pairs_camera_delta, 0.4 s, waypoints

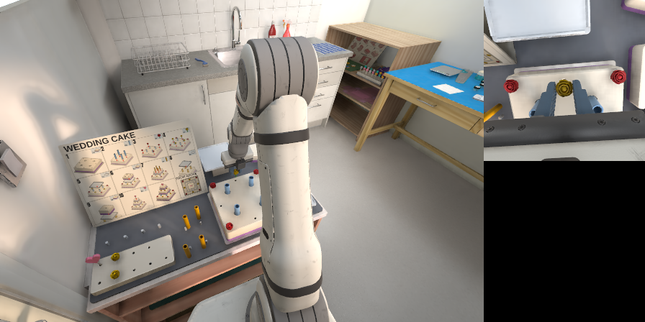R -25 40 843, -8 58 81, 92 -26 28, 24. Base. Camera 744, 0 -72 -69

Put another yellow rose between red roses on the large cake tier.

position x=-1 y=+5 z=+4 rotation rx=+0.1 ry=+0.0 rz=+0.0 grip=-4
